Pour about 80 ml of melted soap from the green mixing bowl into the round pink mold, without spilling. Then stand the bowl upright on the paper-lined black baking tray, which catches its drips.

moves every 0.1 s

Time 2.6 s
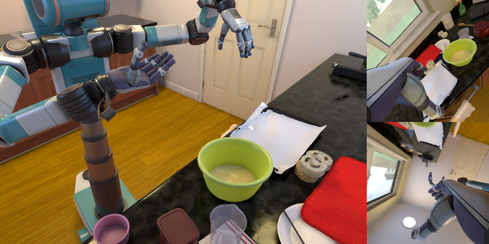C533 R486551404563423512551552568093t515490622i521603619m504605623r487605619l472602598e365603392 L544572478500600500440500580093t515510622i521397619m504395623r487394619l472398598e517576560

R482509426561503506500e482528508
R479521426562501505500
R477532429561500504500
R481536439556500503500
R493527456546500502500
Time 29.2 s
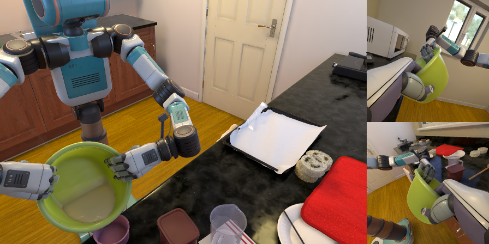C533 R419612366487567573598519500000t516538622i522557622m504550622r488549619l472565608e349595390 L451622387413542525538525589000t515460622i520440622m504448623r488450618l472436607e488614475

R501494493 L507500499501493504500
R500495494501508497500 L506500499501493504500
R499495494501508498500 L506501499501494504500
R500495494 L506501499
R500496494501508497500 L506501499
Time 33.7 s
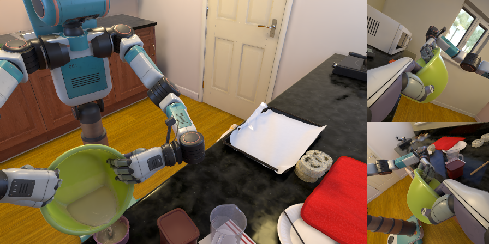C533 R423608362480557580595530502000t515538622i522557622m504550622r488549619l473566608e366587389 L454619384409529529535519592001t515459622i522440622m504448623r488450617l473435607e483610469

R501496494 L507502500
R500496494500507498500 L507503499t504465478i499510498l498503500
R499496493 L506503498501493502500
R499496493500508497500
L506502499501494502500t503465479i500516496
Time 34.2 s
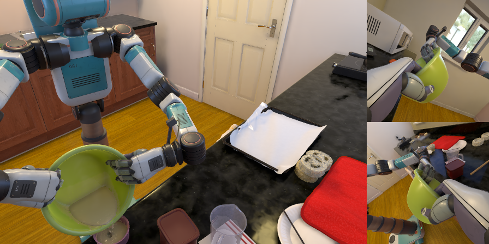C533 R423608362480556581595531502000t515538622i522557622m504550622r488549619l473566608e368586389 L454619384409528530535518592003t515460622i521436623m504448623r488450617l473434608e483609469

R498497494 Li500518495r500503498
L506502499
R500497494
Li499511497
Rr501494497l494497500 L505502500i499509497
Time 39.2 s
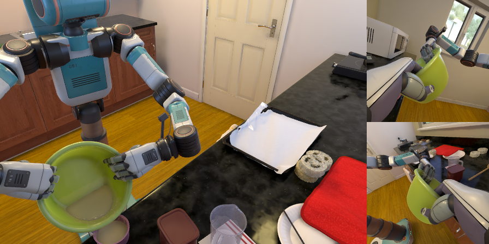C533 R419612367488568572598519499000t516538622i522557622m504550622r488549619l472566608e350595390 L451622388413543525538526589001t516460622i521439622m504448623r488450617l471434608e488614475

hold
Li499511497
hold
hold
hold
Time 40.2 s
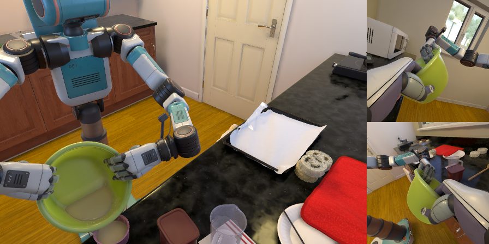C533 R418612367488568573598519499000t516538622i522556622m505549622r488550619l472566608e350595390 L451622387413543525539526588001t516460622i521440622m504448623r488450617l471433608e487614475

Rm500498499r500496498l497494499 Ll499507499
hold
hold
Rt510542472l496498500
hold
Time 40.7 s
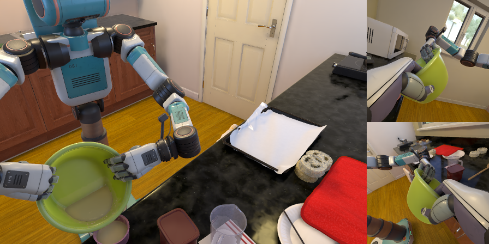C533 R418612366488568573598519499000t515538622i522557622m504550622r487550619l473565608e349595390 L451622387413543525539526588001t516460622i521439622m504448623r488450617l473436607e487614475

hold
R499496496 L506502501
R500496496 L507502501
hold
L506502500
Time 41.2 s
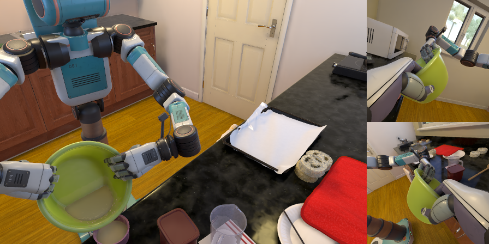C533 R418612367488568572598519499000t515538622i522557622m504550622r487550619l473565608e350595390 L451622388413543525538526589001t516460622i521439622m504448623r488450617l473436607e488614475

R498497495
hold
R497496495 L505502500
hold
hold
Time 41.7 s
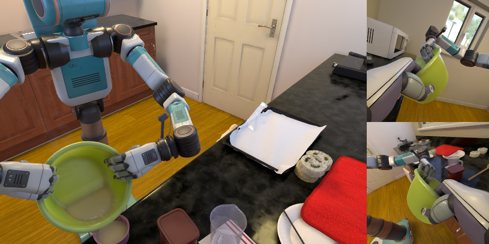C533 R418612367488568572598519499000t515538622i522557622m504550622r487550619l473565608e350595390 L451622387413543525538526589001t516460622i521439622m504448623r488450617l472436607e488614475

R498496496t510542471l495497500
hold
hold
hold
hold
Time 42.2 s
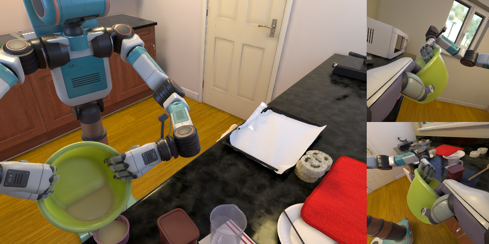C533 R418612367488568572598519499000t515538622i522557622m504550622r487550619l472566608e350595390 L451622387413543525538526589001t516460622i521440622m504448623r488450617l472436607e488614475

Lt503464477l498503500
hold
hold
R498496496
L505502500
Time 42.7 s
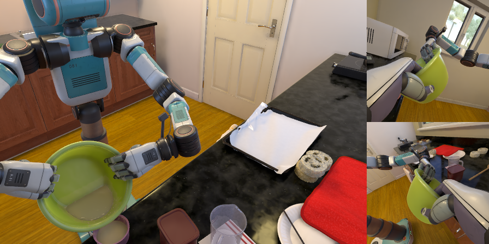C533 R419612367488568572598519499000t515538622i522557622m504550622r487550619l472566608e350595390 L451622388413543525538526589001t515460622i521440622m504448623r488450617l472434608e488614475

R498497494 L505502499
R497496495
hold
hold
hold
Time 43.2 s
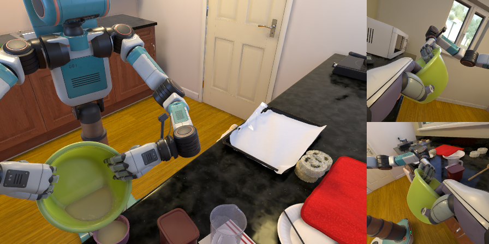C533 R418612367488568572598519499000t515538622i522557622m504550622r487550619l472566608e350595390 L451622387413543525539526589001t515460622i521439622m504448623r488450617l472434608e487614475

R499496496 L506502501500493502500
hold
hold
hold
hold
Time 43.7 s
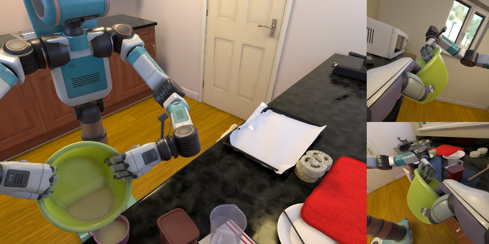C533 R418612367488568572598519499000t515538622i522557622m504550622r487550619l472566608e350595390 L451622388413543525538526589001t515460622i521440622m504448623r488450617l472434608e488614475

Rl497496500
hold
hold
Rl497494499
hold
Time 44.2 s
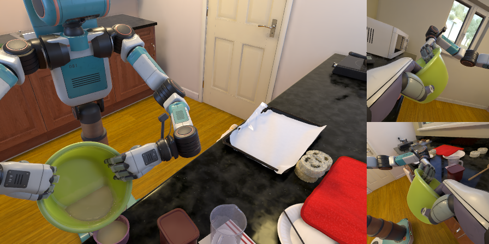C533 R418612367488568573598519499000t515538622i522557622m504550622r487549619l473565608e350595390 L451622387413543525538526589001t515460622i521440622m504448623r488450617l472434608e488614475

R497496496
Rl496498500 L505502500
hold
hold
L506502500
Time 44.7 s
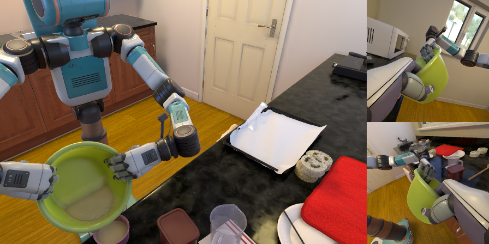C533 R418612367488568572598519499000t515538622i522557622m504550622r487550619l473565608e350595390 L451622387413543525538526589001t515460622i521440622m504448623r488450617l472434608e488614475

R499495495501507497500 L506501500r501502499l498504500
R500495494 L506501499501493503500
R500495494502508497500 L507501499502493504500
R499495494502508498500 L506501499502494504500
R500494493502507499500 L506501498502494504500
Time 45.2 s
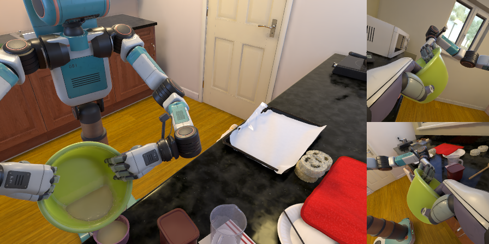C533 R419611366486566574598521500000t515538622i522557622m504550622r487550619l473565608e352594390 L452621387412540526538524589001t515459622i521440622m504448623r488449617l472433608e487614474

R501494492503507499500 L507501498502493505500
R502494492503508499500 L508501498502493505500
R501494492502508499500 L507501498503494504500
R501494492502508499500 L507501497503494504500
R501495492502508498500 L507502498502493504500
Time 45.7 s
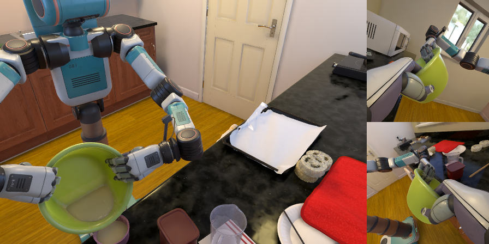C533 R421610364483562577597526500000t515538622i522557622m504550622r487550619l473566608e358592389 L453620386411535528537522590001t515459622i521440622m504448623r488449617l472433608e486612472

R501495493502508498500 L508502498502493504500
R501495493502508499500t511542471m500498499r501495498l495497500 L507501498502493504500
R500495493 L506501499502493503500
R500496493501507498500 L507502499502493503500
R499496493 L506502498
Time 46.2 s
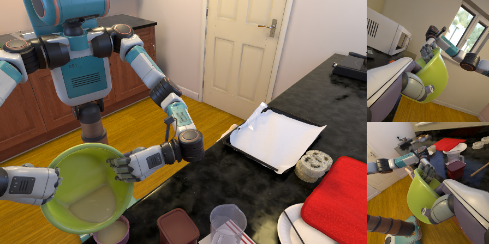C533 R422609363481559579596528502000t515538622i522557622m504550622r487549619l472566608e363590389 L454620385409532528536521591001t516459622i521440622m504448623r488449617l472433608e485611471

R499496493 L506502498501494503500
R499496494500508497500
R499496494 L506502498501493502500
R500496494500508498500
R500496494 L506502500502493502500r500501500l499506499
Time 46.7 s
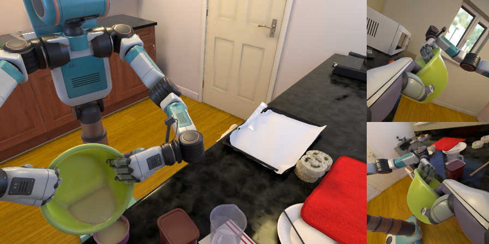C533 R422609363481558579596529502000t516538622i522557622m504550622r487549619l472566608e364589389 L454620385409531529536520591001t515459622i521440622m504448623r488449617l472434608e484610470

L506502500
R500497494501508498500 L506503499
Lr500503499l499504500
R499496494 L506502499501494503500
R499496494
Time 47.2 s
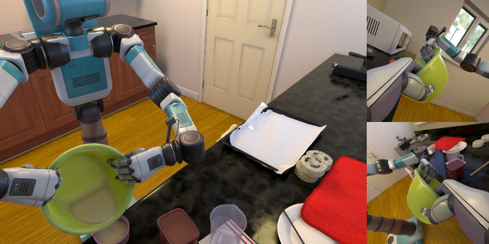C533 R423608363480557580595530502000t516538622i522557622m504550622r487549619l472566608e366588389 L454619385409529529536519591001t515459622i521440622m504448623r488449618l473434608e484610470

L506502499
R500497493500508498500 L506503499501493502500
L506503499
R499496494500508498500
R499496494 L506502499501494502500
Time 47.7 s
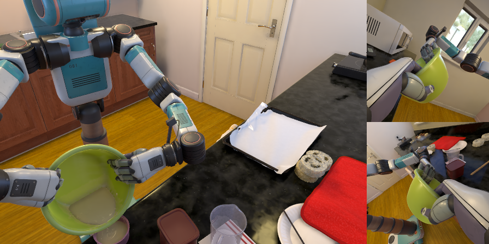C533 R423608362480556580595531502000t516538622i522557622m504550622r487549619l472566608e367587389 L454619384409528529535519592001t515459622i521440622m504448623r488450618l473434608e484610469

hold
R499496493500508498500 L505502499501493502500
R500497492501508498500 L506503498
R501497493 L508503499
L507503499501494502500r501503499l498505500
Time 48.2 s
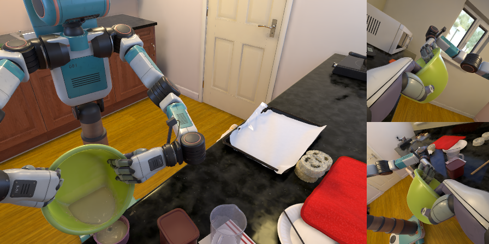C533 R423608362479555581595531503000t516538622i522557622m504550622r487549619l472566608e369586390 L455619385408527530535519592001t515459622i521439622m504448623r488450618l473434608e483609469

R499496493
R499497493500508498500i498486495m500499500r502494497l497496500 L505503499501493501500
L506503499
R498497494
Ri501490497m500498499r501495498l497494499
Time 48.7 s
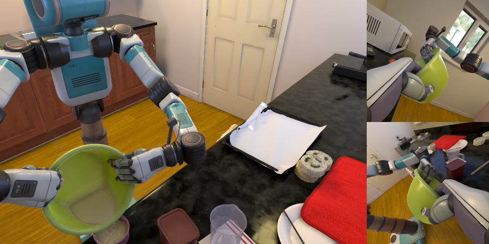C533 R423608362479555581595532503000t516538622i519555621m504550623r488549619l472567608e370586390 L454619384408527530535519592001t515459622i521440622m504448623r489450618l472433608e483609469

hold
R498497494499508497500
R498497495i499485495l495498500 L505503500
R496498496498508496500 L504504500500493500500
R495499497497508494500 L503504501498493498500
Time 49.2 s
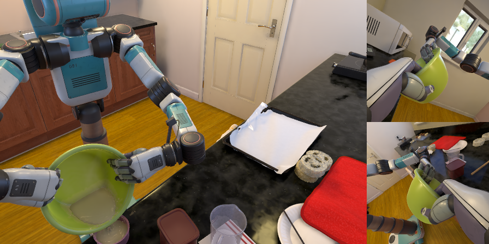C533 R423608362479556580595531503001t516538622i520558622m504550623r488549619l473565607e368587389 L454619385408527530535519592001t515460622i521440622m504448623r489450618l472434608e483610469

R494499498496508493500e465511498 L502504502497493498500
R493500500496508493500 L502505503497493498500
R493500500496508493500 L502505503497493497500
R493500500496508493500 L502504503497494497500
R493500500497508493500 L502505503497494498500
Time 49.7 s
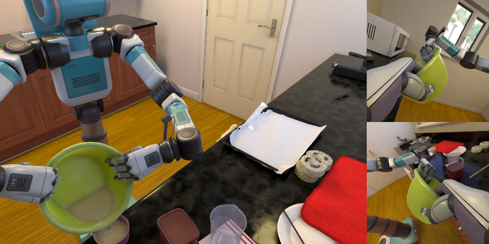C533 R420611365484564576597524501000t516538622i519557622m504550623r488549619l472565608e357591389 L452621386411537527538523590001t515459622i521440622m504448623r489450618l472434608e486613473

R493499500497508493500 L502505503497493499500
R495498499498508494500 L503504503498493500500
R496497498499508495500 L504503503499493500500
R497497496
R497497495 L505503499
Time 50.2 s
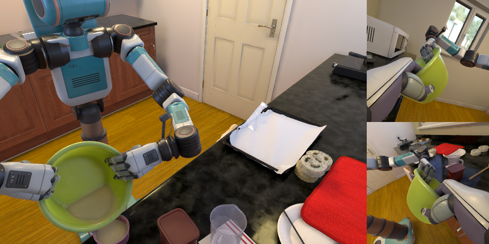C533 R419612366486566574598521500001t516538622i519557622m504550623r488549619l472565608e352594390 L452622387412541526538525589001t515460622i521440622m504448623r489450618l472434608e487614475

R497496495 Lt503464478m500501500r500503498l500506499
L505502500
hold
hold
Lm500502499l498504500
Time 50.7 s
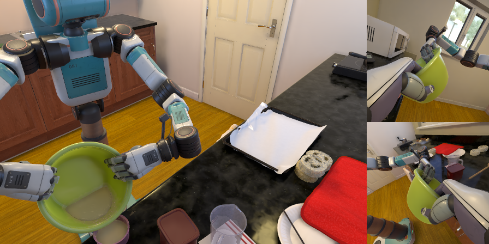C533 R419612366486566574598521499000t516538622i519557622m504550623r488549619l472565608e351594390 L451622387412541526538525589001t515459622i521440622m504448623r488450617l473436607e487614475

hold
hold
hold
hold
hold
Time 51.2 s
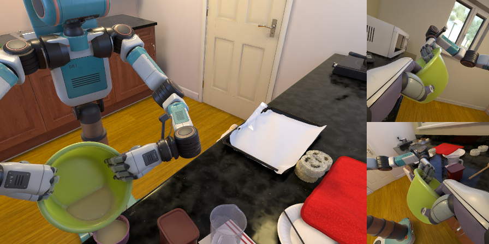C533 R419612366486566574598521499000t516538622i519557622m504550623r488549619l472565608e351594390 L451622387412541526538525589001t515459622i521440622m504448623r488450617l473434608e487614474

hold
hold
Rt510542470i501486495l494498500
hold
hold
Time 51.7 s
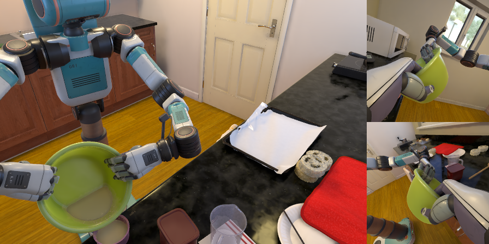C533 R419612366486566574598521499000t515538622i521557622m504550623r488549619l472566608e351594390 L451622387412541526538525589001t515459622i521440622m504448623r488450617l473434608e487614474

R498496496500507495500 L505501501
R498495496499507494500 L505500501499493501500
R497493497498508493500 L505499501497493499500
R496492499497508492500l496497500 L505497502496494498500e511505514
R495491501495507490500 L505494503494494497500
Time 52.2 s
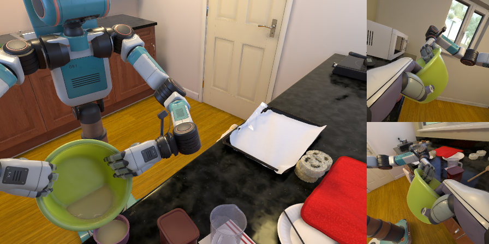C533 R418611367489569571599517499000t515538622i522557622m504550623r488549619l472566608e348594390 L451620388414545524539527588001t515459622i521440622m504448623r488450617l473435608e488614476

R496491501493507488500 L506493504492493495500r500502499l498504500
R500492503492507486500 L509493505491492493500
R502492505492506485500t510542471l496495500 L512493507489492492500
R505493507491505484500 L515493510488493492500
R508495509491505484500 L517494512489492492500
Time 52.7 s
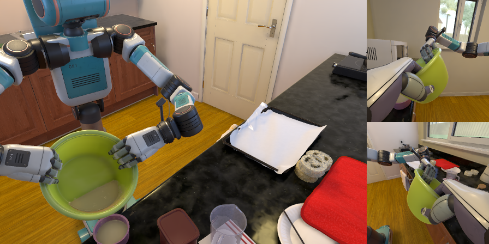C533 R421609371502583556600497500000t516538622i522557622m504550622r488549619l471566608e339597392 L455616391424564512544536582001t515460622i521440622m504448623r488450617l472434608e495613481

R512496510491503485500r500496498l497494499e480507506 L520495515489493490500
R516497512491501487500e487505504 L523495518490494488500
R522499515490499488500 L528496521491494487500
R527500517490498489500t507533481i499490497r501496498l499498500 L531497524491493487500
R531500518492497490500t502511495i499497499m500499499r501498499l499501500 L532497525492493488500t503466479i500509498m500504498r501504498e520497538
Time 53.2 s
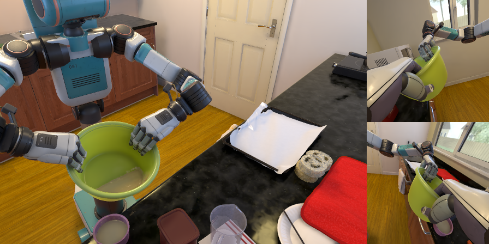C533 R434611379511592537598484512000t517540621i522556621m504551623r488551619l473562608e339600393 L469615400445583497550536578000t516457621i521441622m504446624r488448618l472435608e505610494

R532501519493497492500t499498500i500501500m500499499r500499500l500502500 L532498526494494489500e518495536
R532502520493496493500t499497500i500501500m500499499r500499499l499502500 L532499525496495490500i500511497m501507497r501505497l499504500e515494534
R532503520493496495500i500501500m500500499r500500499l499502500 L531499525496495490500
R533503519495496495500t500498500i500501500l499502500 L531498526496494492500t502467479i500513496m501509496l499503500
R533503519496496494500t500496500i500503500m500502499r500502500l500504500 L531499526496494494500m500510496l499504499
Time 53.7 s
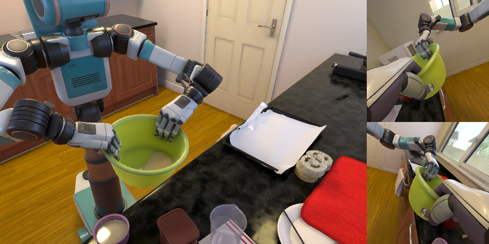C533 R453612389516595527594477524004t516537621i521558622m504553623r488553620l472566608e351603392 L487615413462592488551532580000t516456621i521440622m504446624r488447618l471439608e513607511

R533503519497496494500t500494500i500507501m500509500r500505500l499507500 L531499525496494495500
R533503519498496494500t499493500i500509501m500513500r500516501l500509500 L530499525496494496500
R533503519498495495500t499492501i500510501m501515500r500513499l499513499 L530499525496495496500t502468480i499512497l500499500
R533503520498495496500t499491501i500510501m501512500r501511499l499513498 L529500524497495497500
R534503519498496496500t500490500i500510500m500510500r500509499l499515496 L529499523497495497500
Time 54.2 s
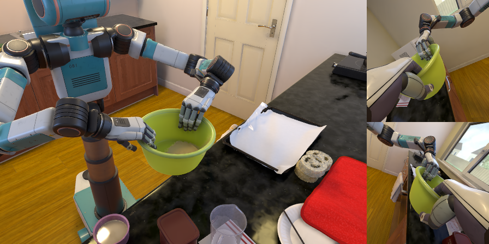C533 R472614398522595524589471534031t515526622i521572623m504571623r488569619l471583606e367606394 L504616426471593480545532583000t516456621i521441622m503446624r488448617l471440607e516606527

R533503519498496496500t500492500r500508500l500512496e528500505 L528499524497495497500t502466478i499514496m502511494r501507497l501498500e502494528
R533503519498495497500l501508497 L528500524497495498500e501494529
R533502519499495497500i499500500 L528501523498495498500
R532498519499496497500l501500500 L528500524498495498500m501512494l501498500
R532494517499496497500i500499500l500497501 L527500523498495498500
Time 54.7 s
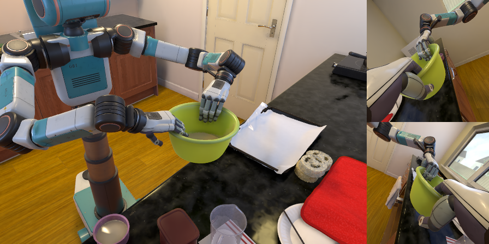C533 R492615408524594524584467543042t515519622i521576623m504576623r488576619l472593603e384605398 L521616438477594474538533586000t516456621i521441622m506447624r489449617l473438607e517603542

R531489515499496497500 L527501521498495498500
R530484514499496498500l500494502 L527502521499495498500
R530478514499495498500 L527502522499495498500m498513493
R530476515499495498500l500496502 L527501523499496498500
R529475515499496498500l500496501 L528502523499496499500
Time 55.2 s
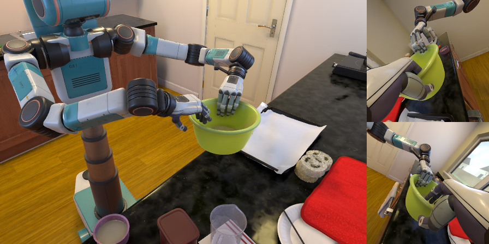C533 R509605415525594525579465551042t515519622i521576623m504576623r488576619l472586605e404597405 L537618450483594471532533589000t516456621i521441622m507447624r489449617l473437607e516601551

R528475514499496498500l500496501 L527502523499495499500e498492515
R523476513l500496501 L527502523499495498500
R515477511500499500500l500497501e516474511 L527502523499495498500
R508480506l500497501e508476505 L527503521500495499500
R504483502l500497501e502481502 L527503520500495499500
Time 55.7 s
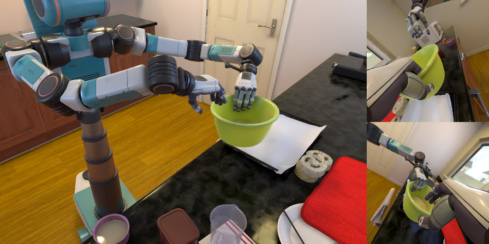C533 R519593420525593525577465554042t515519622i521576623m504576623r488576619l473580607e416582412 L553620461488594469524533591000t516456621i521441622m507447624r489450617l473437607e516598557

R501488501e501487500 L526503521499495499500
R499491501e500491499 L526503522499495499500
R499495500l500499500e497496499 L527504521499495499500m498514492
R500499499 L527507520500495500500
L526507520500495500500
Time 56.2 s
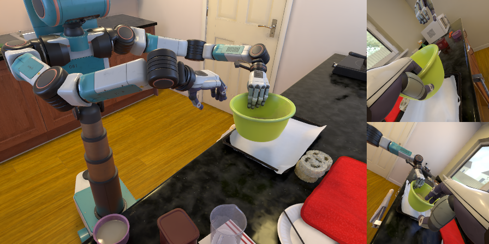C533 R519590420526593525577465554041t515519622i521576623m504576623r488576619l473578607e416578412 L567623471491594468516533593000t516456621i521441622m506447623r489450617l473437607e516597557

R500499502 L525508519500496499500
L524511517499496499500
L521514515499496500500
R498500499 L517516512500496499500
L513518509500497499500
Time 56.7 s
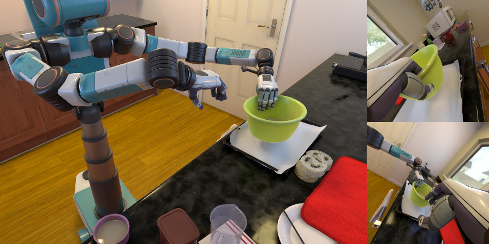C533 R519590420525593525577465554041t515519622i521576623m504576623r488576619l473578607e416578412 L581632480495594467508533594000t516456621i521441622m506447623r489450617l473437607e517599553

R499499500 L509519507
L505518504
L502515502500499500500
L501511501
L500507500
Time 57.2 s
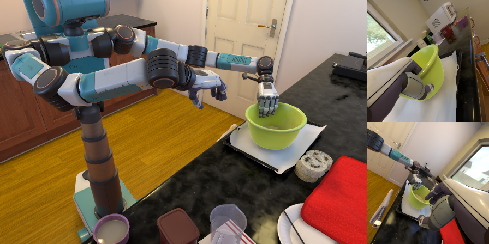C533 R519590420525593525577465554041t515519622i521576623m504576623r488576619l473578607e416578412 L584641482495594467507533594000t516457621i521441622m506447623r489450617l473437607e517602549

L500504500499500499500
L500502501
L499500501
L499499500
hold
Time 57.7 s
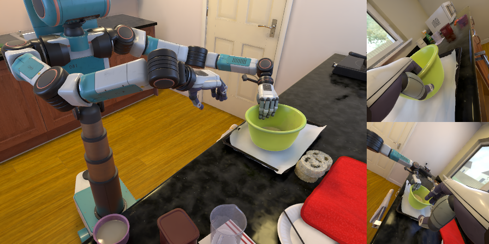C533 R520590420525593525577465554041t515519622i521576623m504576623r488576619l473578607e416578412 L584642482495594467507533594000t516456621i521441622m506447623r489450617l473437607e516603549

hold
hold
R499500500 L500499500
R499500499 L500499499m499515492r500504498
R499499499 L500499499500500501500
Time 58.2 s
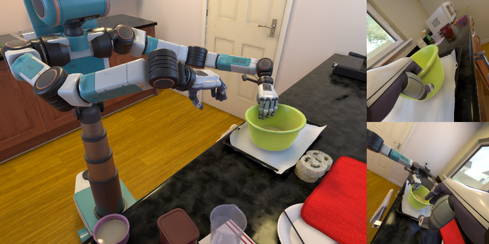C533 R519590420525593525577465554041t515519622i521576623m504576623r488576619l473578607e416578412 L584642482495594467507533594000t516456621i521441622m505447623r488450617l473437607e516603549

L501499499500500502500
L501500499500500503500t502466479m500513493
L501500499501500503500
L501500501502500503500t500482491i500507498m500507496r500502499
L501501501t499500500i500499500m499501500r500499500
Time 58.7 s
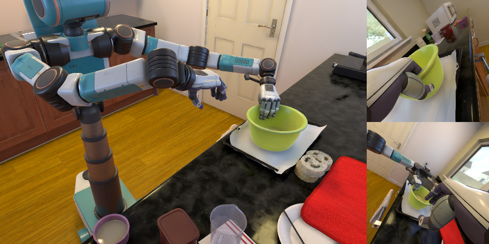C533 R519590420526593525577465554041t515519622i521576623m504576623r488576619l473578607e416578412 L584643482490595470505531595000t517457622i521441622m506447623r488450617l473437607e518601543

Lt500501500m499500500l500499500
Li500499500m499499500r500499500
Lt499500499i500499500r500499500l500498500
R500500500 Lt499501499i500499500m500499499r500498500l500498500
Lt499505499i500495500m500495499r500495500l500495500
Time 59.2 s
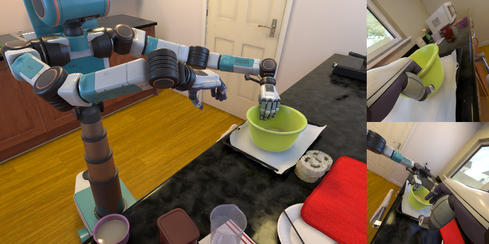C533 R519590420525593525577465554041t515519622i521576623m504576623r488576619l473578607e416578412 L585643482490595470505531595003t516459621i521438623m505445623r488447617l473435607e518601542

Lt499511500i500490501m500490500r500490501l499491500
Lt499512500i500488500m499488499r500487502l499489500
Lt499512501i500489500m499488500r500486502l500490500
L499498500t500511501i500491500m499490500r499485501l500491499
L500496501t500511501i500491500m500490500r500488501l500488497
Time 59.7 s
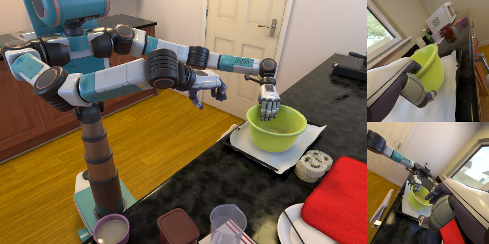C533 R519590420525593525577465554041t515519622i521576623m504576623r488576619l473578607e416578412 L584643482490595470505531595035t515476622i521423623m504428623r488427619l473420607e518601542

L500491502t500511500i500491500m500490500r500488500
L499485503i500495500r500493500l499492498
L499479504r500497500l500497499
L500474505i500501500m500499500l499500500
L500470506i500502500l500502501
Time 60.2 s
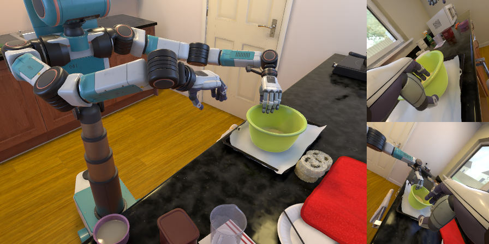C533 R519590420525593525577465554041t515519622i521576623m504576623r488576619l473578607e416578412 L585634483490595470505531595051t515485622i521417623m504420623r488419619l472411604e518598545

L499468507i500503500e502485508
L499469507l500502501
L500470509l500502501
L500472513i500501500l500503501
L500474518l500503501
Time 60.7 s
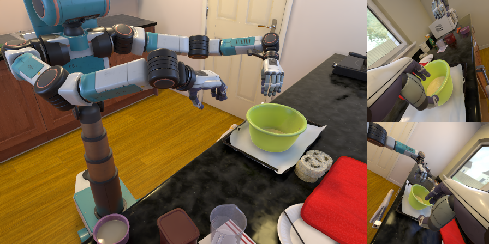C533 R520590420525593525577465554041t515519622i521576623m504576623r488576619l473578607e416578412 L585616489490595470505531595050t515485622i521420623m504420623r488419619l472415606e519591549

L500479521l500503501
L500484521
L500490515
L500493509
L499496504
